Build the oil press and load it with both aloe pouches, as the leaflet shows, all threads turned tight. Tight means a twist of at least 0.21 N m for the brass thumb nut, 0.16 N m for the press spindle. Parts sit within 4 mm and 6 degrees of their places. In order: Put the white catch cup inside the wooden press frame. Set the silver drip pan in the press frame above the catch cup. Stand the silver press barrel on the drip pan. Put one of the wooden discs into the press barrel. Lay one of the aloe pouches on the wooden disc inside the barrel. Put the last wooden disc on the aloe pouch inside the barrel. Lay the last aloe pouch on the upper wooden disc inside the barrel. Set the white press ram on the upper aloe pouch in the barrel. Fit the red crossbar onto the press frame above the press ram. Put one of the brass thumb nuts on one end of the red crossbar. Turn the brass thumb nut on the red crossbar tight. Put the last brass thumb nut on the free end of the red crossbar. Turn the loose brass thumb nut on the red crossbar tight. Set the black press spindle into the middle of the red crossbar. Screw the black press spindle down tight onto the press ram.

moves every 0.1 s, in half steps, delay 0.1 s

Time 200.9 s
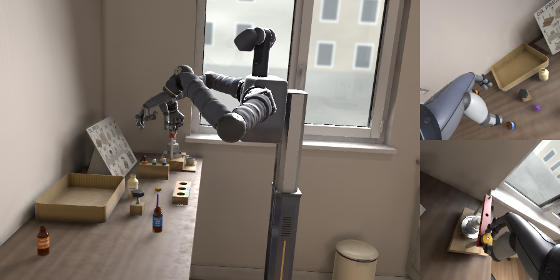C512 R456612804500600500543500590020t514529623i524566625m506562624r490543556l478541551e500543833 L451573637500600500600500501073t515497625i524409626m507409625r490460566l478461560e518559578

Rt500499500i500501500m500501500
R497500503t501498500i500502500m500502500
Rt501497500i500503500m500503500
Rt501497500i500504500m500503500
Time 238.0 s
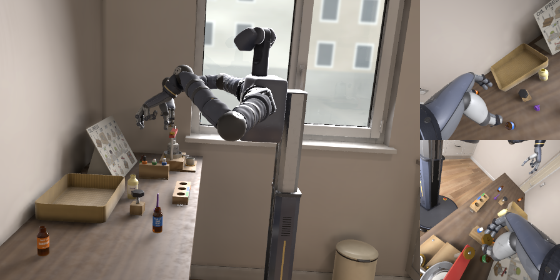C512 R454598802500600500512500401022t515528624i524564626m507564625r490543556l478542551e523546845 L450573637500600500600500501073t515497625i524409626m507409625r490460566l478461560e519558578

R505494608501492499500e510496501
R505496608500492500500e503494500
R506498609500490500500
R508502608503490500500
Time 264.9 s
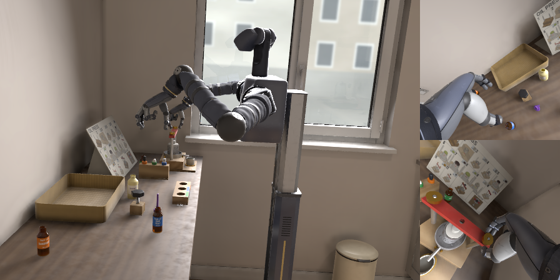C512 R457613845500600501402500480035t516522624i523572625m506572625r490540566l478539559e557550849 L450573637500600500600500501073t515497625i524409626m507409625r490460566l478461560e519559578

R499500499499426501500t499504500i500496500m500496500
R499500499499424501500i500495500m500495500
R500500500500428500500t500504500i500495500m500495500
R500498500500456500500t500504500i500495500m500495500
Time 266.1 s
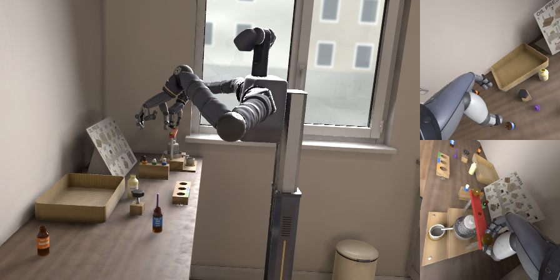C512 R456613845500600500431500428020t514529624i524564625m506563625r490540563l479540557e548550849 L450573637500600500600500501073t515497625i524409626m507409625r490460566l478461559e519559578

R501500499500572500500l500501498
R501500499500576500500r500500497l501501498e548500498 Le500502500
R501500496500574500500
R501500496501570499500i497483494r499501497l500501498
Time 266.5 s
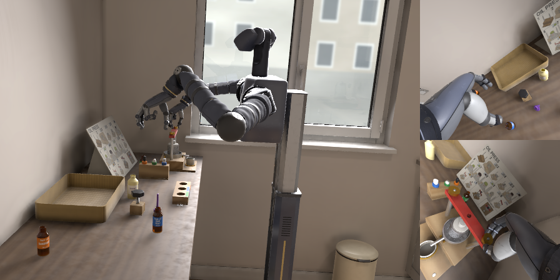C512 R457613845500600500403500474020t514529624i524564625m506563625r491540560l479540554e558550849 L450573637500600500600500501073t515497625i524409626m507409625r490460566l478461560e518559578

R500500497501568499500
R500500497500570500500
R501500496500572500500t506530488r500501498l500501498
R500500497503576500500
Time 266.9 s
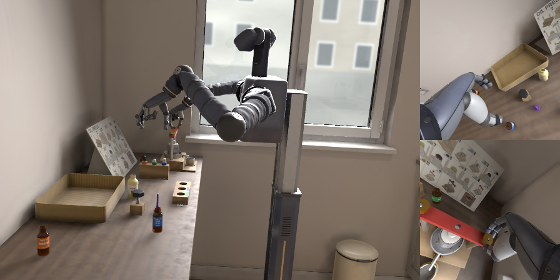C512 R457613845500600500403500526020t513529624i524564625m506563625r490541558l478541552e558549849 L450573637500600500600500501073t515497625i524409626m507409625r490460566l478461559e518559578

R499500496501586499500
R499500496500596500500r500502499
R497500497501588499500
R497500497501572499500
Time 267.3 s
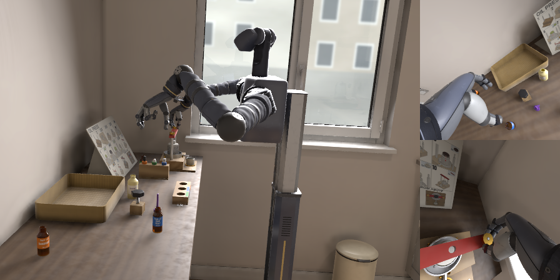C512 R457613845500600500439500579020t514529624i524564625m506563625r490543556l478542550e547550849 L450573637500600500600500501073t515497625i524409626m507409625r490460566l478461560e518559578

R499500499501548499500
R499500499501528499500
Re486496500
hold
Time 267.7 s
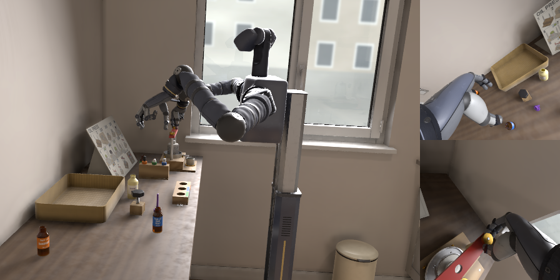C512 R457613845500600501466499594020t514529624i524564625m506563625r490543555l478542550e540551849 L450573637500600500600500501073t515497625i524409626m507409625r490460566l478461560e519559578

hold
hold
R497498500500520500500
R497498500500540500500
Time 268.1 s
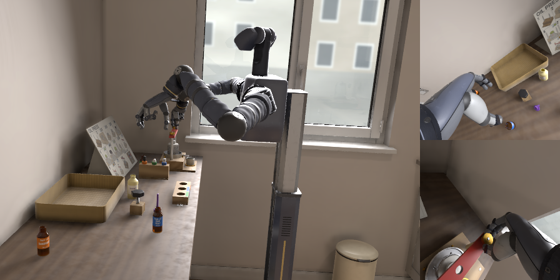C512 R457613845500600501468499595020t514529624i524564625m506563625r490543555l478542550e539551849 L451573637500600500600500501073t515497625i524409626m507409625r490460566l478461560e519558578

R497500500500546500500
R497498500500546500500t507530489
R497498500500536500500
R497500500500524500500
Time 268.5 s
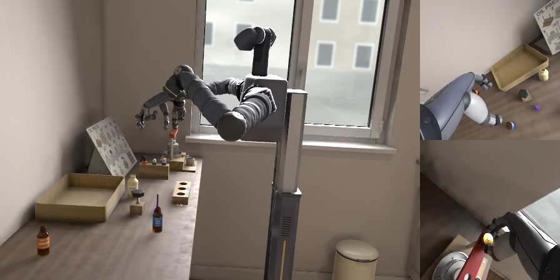C512 R457613845500600501500499600020t513528624i524564625m506563625r490543555l478542550e531552847 L450573637500600500600500501073t515497625i524409626m507409625r490460566l478461560e519558578

R497498500500512500500t509531488m500485493
hold
hold
R497500500500520500500
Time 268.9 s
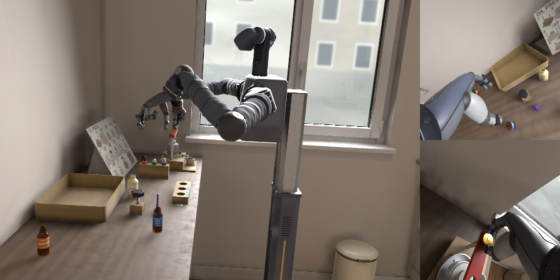C512 R457613845500600501507499600020t512528624i524563625m506563625r490543555l478542550e529552847 L450573637500600500600500501073t515497625i524409626m507409625r490460566l478461559e519558578

R497500500500540500500t511531488
R497500500500548500500
R497500500500546500500
R497500500500536500500
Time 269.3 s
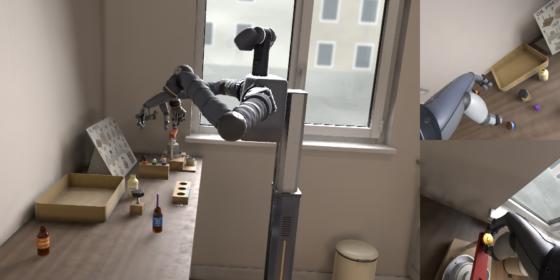C512 R457613845500600501534499594020t512528624i524563625m507563625r490543555l478542550e523554845 L450573637500600500600500501073t515497625i524409626m507409625r490460566l478461560e519558578

R497500500500524500500
R500500500500514500500t513531488
hold
R501500499499502499500
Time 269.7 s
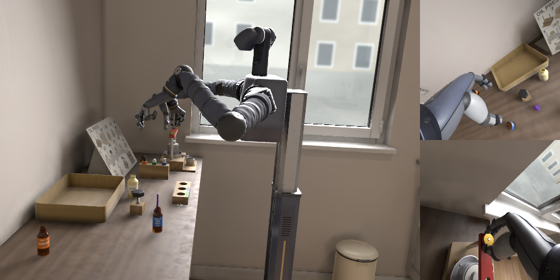C512 R456613845500600501547499588020t517529624i524562625m507564625r490543555l478542550e520554844 L450573637500600500600500501073t515497625i524409626m507409625r490460566l478461560e519558578

hold
R501500499500504500500
R501500499500520500500t505530488m498483492
R501500499500538500500e477498491
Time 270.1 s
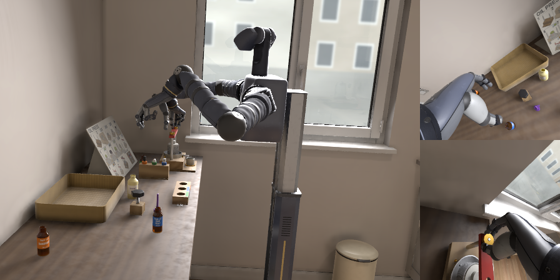C512 R456613845500600500549500587020t518529624i524562625m507564625r490543555l478542550e519554844 L450573637500600500600500501073t515497625i524409626m507409625r490460566l478461560e519558578

R503500497500546500500
R503500497500546500500e473488490
R504500499499538499500
R504498499499526499500e486488494
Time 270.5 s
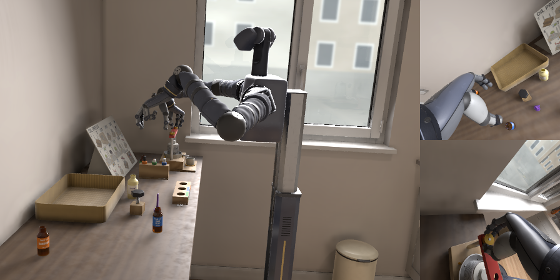C512 R456613845500600500574500568019t514529624i525561625m504564625r490543555l478542550e514553842 L450573637500600500600500501073t515497625i524409626m507409625r490460566l478461559e519559578

R504498499500514500500
hold
hold
hold
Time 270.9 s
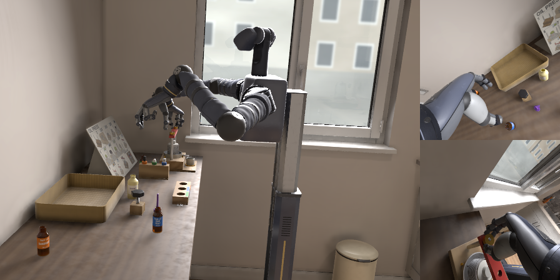C512 R456613845500600500579500561019t513529624i525561625m504565625r490543555l478542550e513552841 L450573637501600500600499501073t515497625i524409626m507409625r490460566l478461559e519559578

R504500496t509523492i497489496m501486494
Rt503508498i499496499m501495498
Rt500499500i500501500m500501500
R506500497499500499500t500498500i500502500m499502500
Rt500497500i499503500m499503500
Rt500497500i499503500m499504500
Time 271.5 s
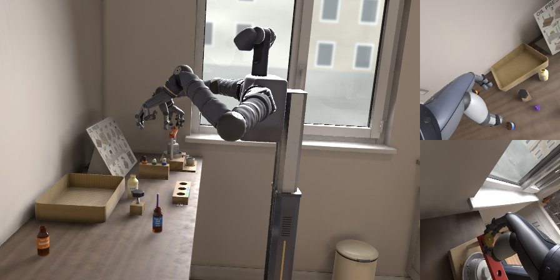C512 R457613845500600500579500562025t512526624i526565625m504567625r490543555l478542550e513552841 L450573637500600500600500501073t515497625i524409626m507409625r490460566l478461559e519558578

Rt502494500i499507500m501505500r500498504l500498503
Rt502496500i499507500m502503500
Rt502498500i499505500r500498507l501498506
R500490500i499501500r500500504l500499503 L499502493
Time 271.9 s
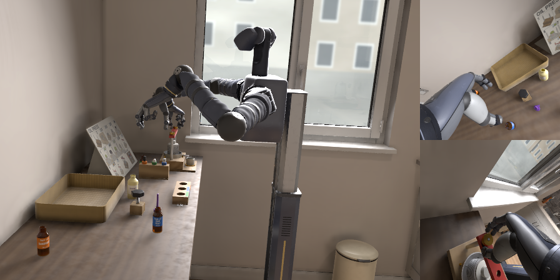C512 R457613845501600500579500561036t514521624i524572625m506571625r490541560l478540554e513552841 L450573637500600500600500501073t515497625i524409626m507409625r490460566l478461559e519558578

R500472500r500500502 L496504482
R497452489500496500500r500500502l500500502 L492508463
R496438470500486500500e499432496 L488514445
R493446442500472500500t501492500i500509500m500509500r500500502e493440493 L486518435
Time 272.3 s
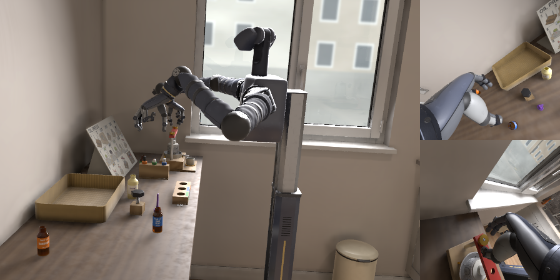C512 R456604842500600500576500565035t514521624i524572625m506571625r490541564l478540557e513544841 L448575630501600500600499501073t515497625i524409626m507409625r490460566l478461559e525557576

R491474414500458500500t501487500i500513500m500513500r500500502l501500502e489468491 L485518433
R489498398500448500500t500489500e479486487 L485514445
R487506395500444500500r500499501e473488484 L489510463499500501500
R487506395500446500500 L494504480
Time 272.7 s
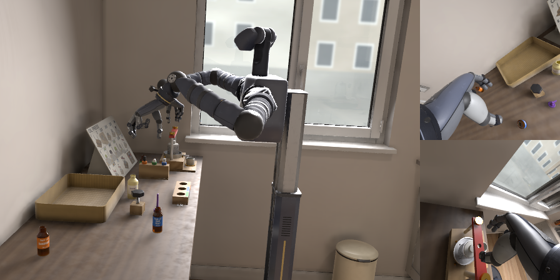C512 R454601821500600500547500588060t515509624i524584625m506584625r490541566l479539559e509539838 L446578618500600500600500501073t515497625i524409626m507409625r490460566l478461559e532555574

R487506395500446500500
R488506394497446500500 L499500499
R488504394497446500500
R488504394500446500500e451486459 L500500500
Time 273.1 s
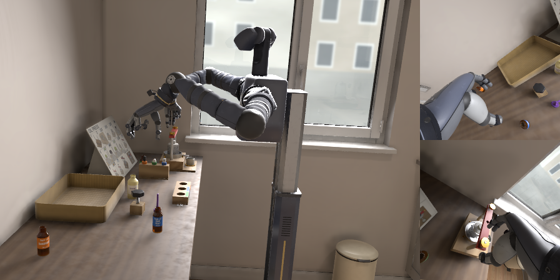C512 R451602798500600500508500600061t515509624i524584625m506584625r490540566l479540559e499537832 L445578617500600500600500501073t515497625i524409626m507409625r490460566l478461559e533555574

R485504394500446500500e449484454
R487504395499446501500e452488452
R488506394497446500500e454492450
R488506394499446499500e454496447
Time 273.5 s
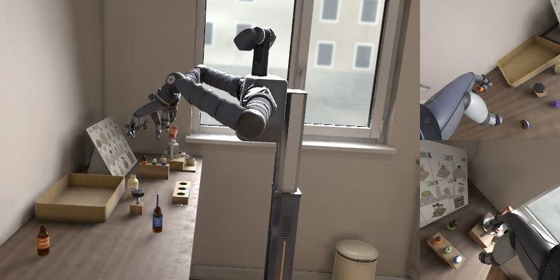C512 R448603774500600500467500594061t515509624i524584625m506584625r490540566l479540559e488534821 L445578617500600500600500501073t515497625i524409626m507409625r490460566l478461559e533555574

R488504394500446500500e457492445
R488506394499446501500e461494443
R487504395499446501500e465496445
R488504397499446501500e468498445
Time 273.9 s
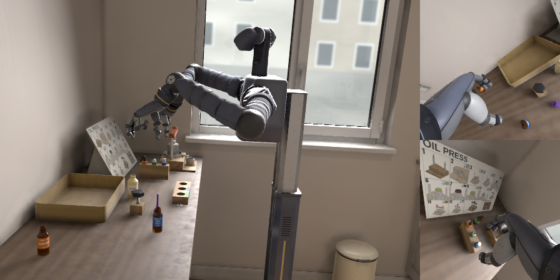C512 R446605751500600500431500573061t515509624i524584625m506584625r490540566l479540559e479533807 L445578617500600500600500501073t515497625i524409626m507409625r490460566l478461559e533555574

R489504395497446500500e472498446
R488506394499446499500e474500445
R487506395500444500500e476502442
R487504395499444501500e481502446
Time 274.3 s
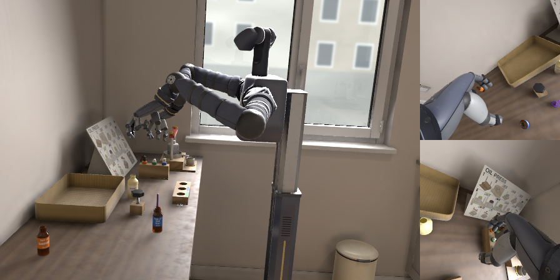C512 R443606727501600500408500538061t515509624i524584625m506584625r490540566l479540559e473533794 L445578617500600500600500501073t515497625i524409626m507409625r490460566l478461559e533555574

R487504395499446501500e482506448
R487504395499446501500e483508446
R487506395497446500500e486508446
R487506395497446500500e489508446
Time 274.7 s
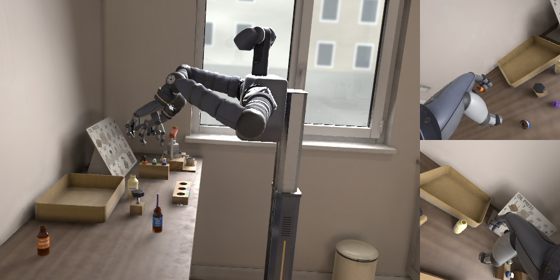C512 R440607704500600500400500498061t515509624i524584625m506584625r490540566l479540559e469534782 L445578617500600500600500501073t515497625i524409626m507409625r490460566l478461559e533555574

R487504395499446501500
R487504395499446501500
R487504395497446500500
R487504395497446500500e496516436
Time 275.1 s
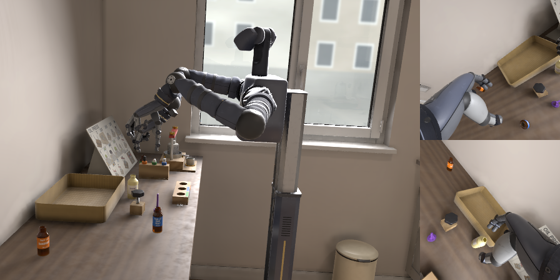C512 R438608680500600500410500457061t515509624i524584625m506584625r490540566l479540559e467538769 L445578617500600500600500501073t515497625i524409626m507409625r490460566l478461559e533555574

R485506397500446500500e499522434
R485516399499448501500e499558436
R488538408497454500500e503596441
R489564432497466500500e510612451
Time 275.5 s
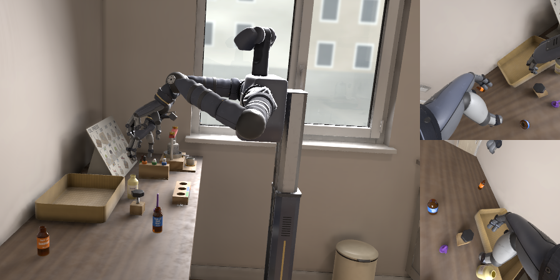C512 R436612658500600500433500426061t515509624i524584625m506584625r490540566l479540559e467550754 L445578617500600500600500501073t515497625i524409626m507409625r490460566l478461559e533555574

R492582463499480501500e517614466
R494578486500490500500e521598485
R497560500e516564493
R499536504e508532500
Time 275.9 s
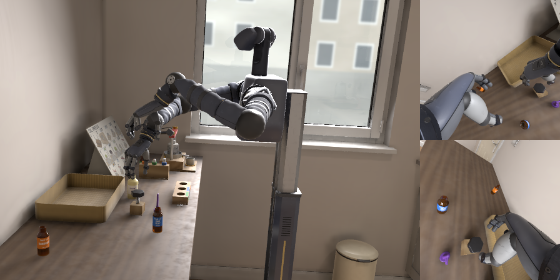C512 R434628652501600500441501419061t515509624i524584625m506584625r490540566l479540559e471569749 L445578617500600500600500501073t515497625i524409626m507409625r490460566l478461559e533555574

hold
hold
hold
R500506500500492500500
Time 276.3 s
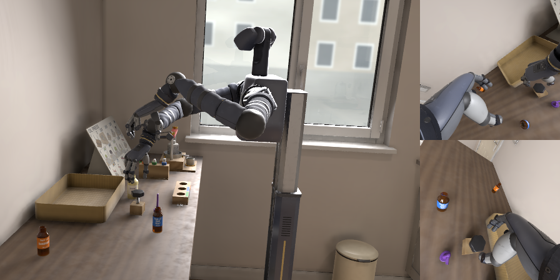C512 R434629653500600500441500419061t515509624i524584625m506584625r490540566l479540559e471571749 L445578617500600500600500501073t515497625i524409626m507409625r490460566l478461559e533555574

R500512500500480500500
R500518500499468501500
R500522500499458501500
R499526501500456500500
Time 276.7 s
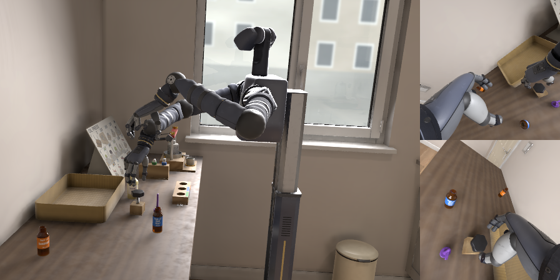C512 R434633653500600500461500408061t515509624i524584625m506584625r490540566l479540559e472574749 L445578617500600500600500501073t515497625i524409626m507409625r490460566l478461559e533555574

R500530500500460500500
R501536499500474500500
R501540501500488500500t500506500i500496500m500496500
R500534500t500507500i500489500m500489500
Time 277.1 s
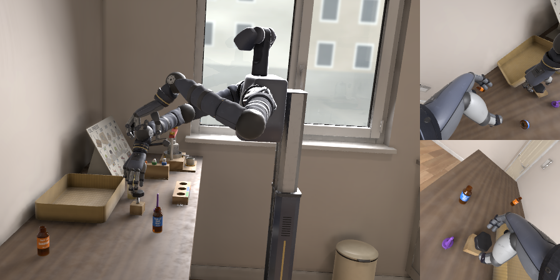C512 R434641652500600500480500402059t515510624i524584625m506584625r490540566l479540559e475579744 L445578617500600500600500501073t515497625i524409626m507409625r490460566l478461559e533555574

R499528501t500506500i500495500m500495500
R501516501t500505500i500495500m500495500
Rt500499500i500495500m500499500
Rt501500500i500499500
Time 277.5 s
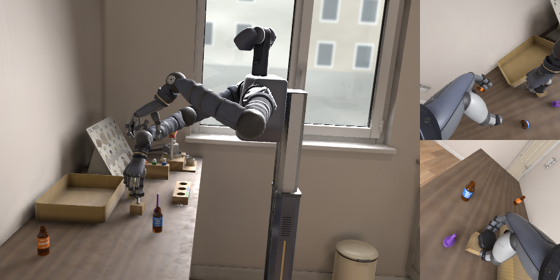C512 R435645652500600500480500402047t515514624i524576625m506577626r490540566l479540559e476581743 L445578617500600500600500501073t515497625i524409626m507409625r490460566l478461559e533555574

Rt501509499i500498500m500496499r500500499l500500499
Rt501519497i499495499m500492498r500500497l500500497
Rt501523496i499491498m500490497
Rt501520496i499490498r500500497l501500497
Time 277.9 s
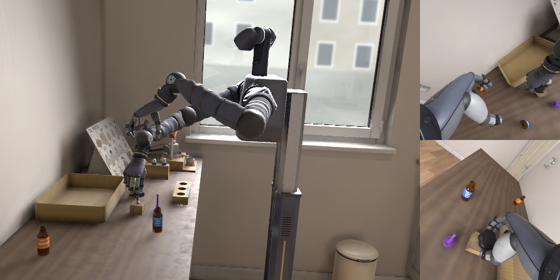C512 R434645653500600500480500402044t515517624i524576625m506576625r490540563l479540557e476581744 L445578617500600500600500501073t515497625i524409626m507409625r490460566l478461559e533555574

Rt501521496i499488498m500487497r500500497
Rr500500497l501501498
Rm500488497r500500497l500500498
R500496500
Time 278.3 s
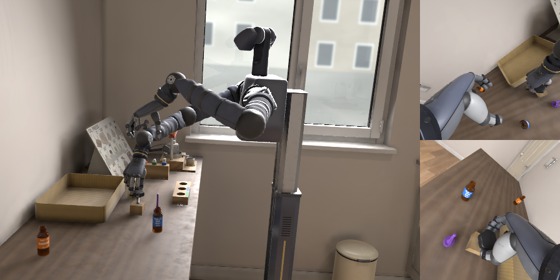C512 R434645653500600500480500402044t515516624i524575625m506575625r491540560l479540554e476581744 L445578617500600500600500501073t515497625i524409626m507409625r490460566l478461559e533555574

R500482500t502522496r500501497l500500498
R500460500
R500432503e480460522
R501412513500498500500r499501499l500501499
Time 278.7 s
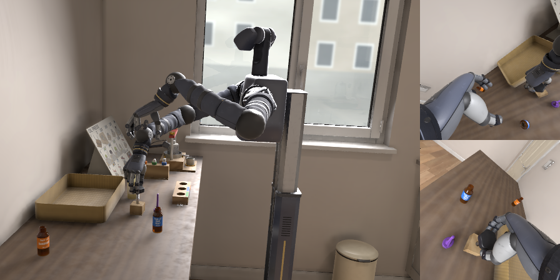C512 R434636653500600500480500402044t515516624i524575625m506575625r491541557l479540552e474576746 L445578617500600500600500501073t515497625i524409626m507409625r490460566l478461559e533555574

R504410535500494500500
R508420562500488500500
R509436584500484500500r500502499l500501499
R512448595500482497500e491480596
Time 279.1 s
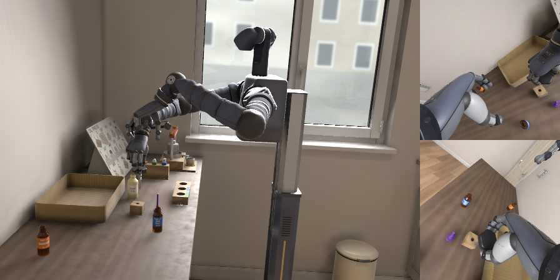C512 R436619664499600500488500401044t515516624i524575625m506575625r490542556l478541551e469569761 L445578617500600500600500501073t515497625i524409626m507409625r490460566l478461559e533555574

R513454599500482497500e497482593
R513454599501482499500e504484592
R513454599501480499500e508486585
R513454599500480497500e512486581
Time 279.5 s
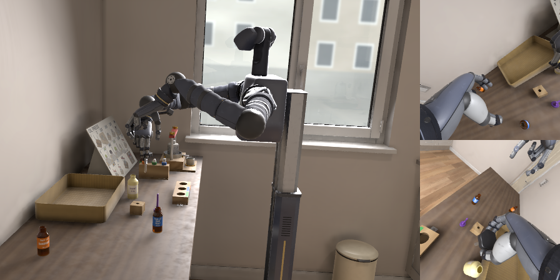C512 R439609686499600500502500400044t515516624i524575625m506575625r490543556l478542551e469565781 L445578617500600500600500501073t515497625i524409626m507409625r490460566l478461559e533555574

R513456599500480497500e518484581
R512456600500480500500
R512458600500480500500
R513460602501480499500
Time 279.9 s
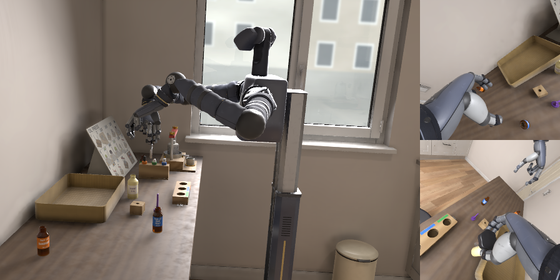C512 R441599708499600499516499401044t515516624i524575625m506575625r490543556l478542551e474562799 L445578617500600500600500501073t515497625i524409626m507409625r490460566l478461559e533555574

R513462602501480499500
R512464603501480499500
R512470603500480497500e535482561
R513472605500480497500
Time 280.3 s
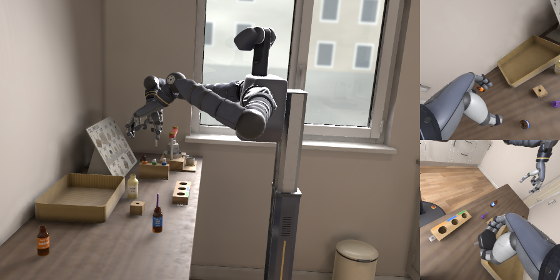C512 R444591730500600500530500405044t515516624i524575625m506575625r490543556l478542551e481559813 L445578617500600500600500501073t515497625i524409626m507409625r490460566l478461559e533555574

R513476605500480500500
R512478606500480500500
R513482608501480499500
R513486608501478499500
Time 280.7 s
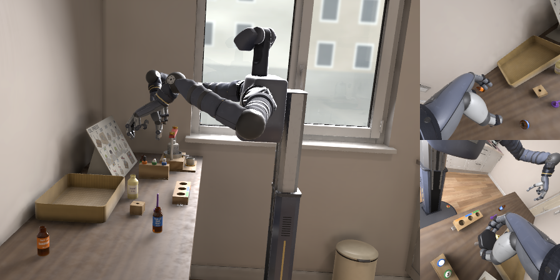C512 R447586753499600500544500410044t515516624i524575625m506575625r490543556l478542551e490558824 L445578617500600500600500501073t515497625i524409626m507409625r490460566l478461559e533555574

R513490608501478499500e537486537
R513492608500480497500
R515494609499480499500
R513498610500478500500
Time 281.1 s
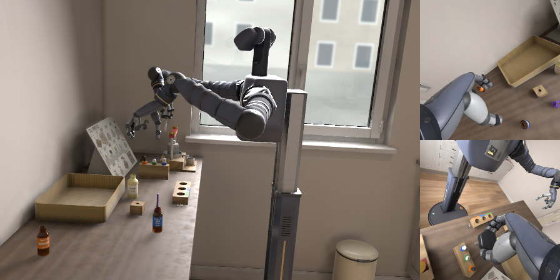C512 R450585777500600499558499418044t515516624i524575625m506575625r490543556l478542551e498556832 L445578617500600500600500501073t515497625i524409626m507409625r490460566l478461559e533555574

R512500609501478499500
R512502606501480499500e530484521
R512502600501482499500e531464523
R513500596501482499500e528446520 Le501502499
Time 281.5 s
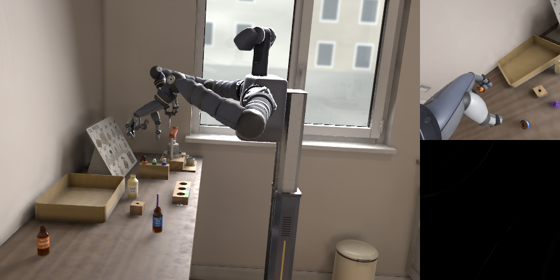C512 R453585800500600499569499428044t515516624i524575625m506575625r490543556l478542551e505552837 L445578617500600500600500501073t515497625i524409626m507409625r490460566l478461559e533555574

R512504595500480500500e527438513
R512510598501480501500e523434509
R511532585501484501500e517460506
R508558562501490499500e506498503
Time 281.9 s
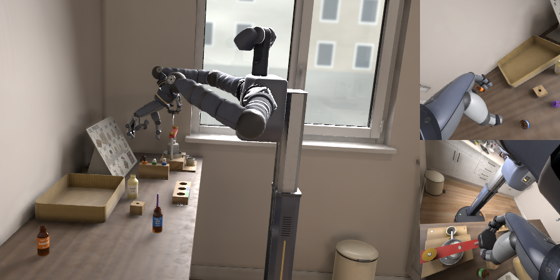C512 R455588820499600499579500438044t515516624i524575625m506575625r490543556l478542551e510540839 L445578617500600500600500501073t515497625i524409626m507409625r490460566l478461559e533555574

R507566535501494499500e503516503
R503554514e499516501
R500532503
hold
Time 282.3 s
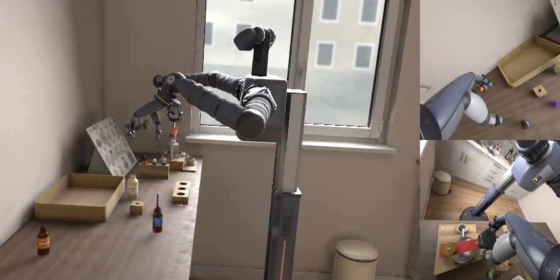C512 R456600825500600500580499440044t515516624i524575625m506575625r490543556l478542551e510543840 L445578617500600500600500501073t515497625i524409626m507409625r490460566l478461559e533555574

hold
hold
hold
R500494500e500494500 L500494500e501492499
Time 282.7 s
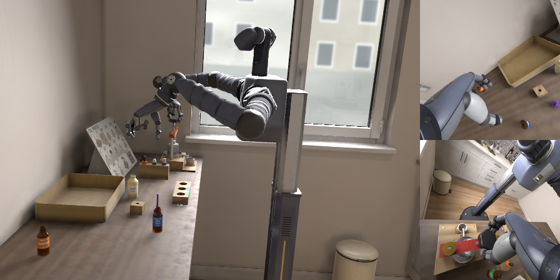C512 R456600825500600500580500440044t515516624i524575625m506575625r490543556l478542551e510543840 L445578617500600500600500501073t515497625i524409626m507409625r490460566l478461559e533555574

R500480500e500480500 L500480500e501478499
R501464499e500468500 L501464499e500468500
R501452499e500460500 L501454499e497464500
R503458500e500464500 L501460499e499466501
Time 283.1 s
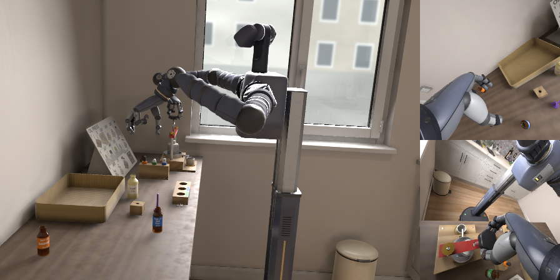C512 R456593825500600500580500440044t515516624i524575625m506575625r490543556l478542551e510537840 L445571617500600500600500501073t515497625i524409626m507409625r490460566l478461559e533549574

R500460500e500464500 L500462500e499464501
R500462500e499460499 L501464501e501460501
R500472500e499462499 L500472500e506458500
Re499480499 L500488500e507476499
